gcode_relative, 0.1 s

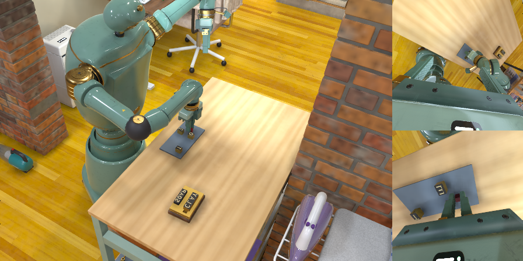R 456 -16 33, 0 0 -100, 10 100 0, 13. L 411 185 310, 22 -31 -92, 35 -86 37, 110. Base. Camera 1021 -1075 1185, -32 64 -70, 87 49 4

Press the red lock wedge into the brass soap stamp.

T1 G91 G1 X0.0 Y0.0 Z6.0 A0.0 B0.0 C0.0 S0.3
